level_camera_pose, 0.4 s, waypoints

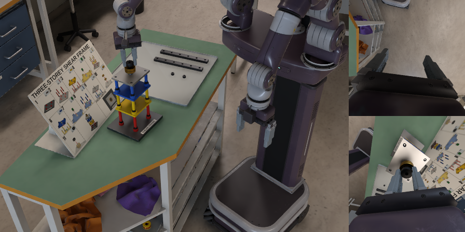R -188 942 1430, 0 100 0, -98 0 -21, 29. L 228 956 1031, 0 100 0, 71 0 -70, 94. Base. Camera 2031, -1 65 76, 100 2 0
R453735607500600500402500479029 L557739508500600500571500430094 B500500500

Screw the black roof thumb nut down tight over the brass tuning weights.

R453736607500600500421500561022
